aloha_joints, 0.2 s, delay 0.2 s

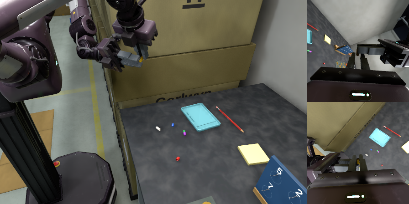R joints 13 122 22 118 -69 48 102, 408 -282 310, 30 31 -90, 65 -76 -4, 9. L joints 138 -9 -113 115 -12 -58 -141, 387 -286 292, 60 -80 3, -36 -24 90, 16. Torso joints 655. Camera 216 -852 575, 30 74 -60, 93 -37 -1
[2.403, -0.162, -1.971, 2.007, -0.208, -1.019, -2.460, 0.14, 0.218, 2.132, 0.383, 2.067, -1.211, 0.834, 1.773, 0.08, 0.655]

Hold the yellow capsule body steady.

[2.403, -0.162, -1.973, 2.004, -0.206, -1.014, -2.460, 0.10, 0.219, 2.132, 0.383, 2.067, -1.211, 0.834, 1.773, 0.05, 0.655]
